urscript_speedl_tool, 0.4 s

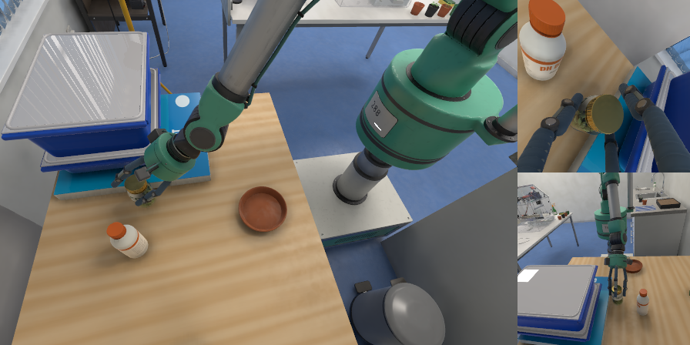R -278 583 307, -70 70 -13, -69 -71 -13, 70. Camera 690, 8 84 54, 100 -10 0

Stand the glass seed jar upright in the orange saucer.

speedl(in_tool([0.000, 0.051, -0.050, 0.00, 0.00, 0.00]), a=5)
rq_move(136)
